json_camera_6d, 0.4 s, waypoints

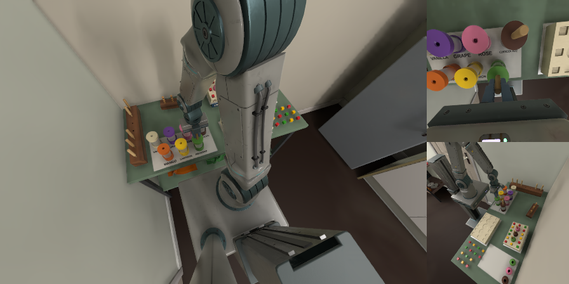R -80 -35 690, 0 48 88, 94 -30 16, 13. Base. Camera 733, 0 -48 -88
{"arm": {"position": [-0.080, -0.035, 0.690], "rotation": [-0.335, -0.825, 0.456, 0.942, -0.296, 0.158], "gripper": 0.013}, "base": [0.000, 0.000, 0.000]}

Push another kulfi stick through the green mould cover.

{"arm": {"position": [-0.080, -0.035, 0.690], "rotation": [-0.335, -0.825, 0.456, 0.942, -0.296, 0.158], "gripper": 0.030}, "base": [0.000, 0.000, 0.000]}
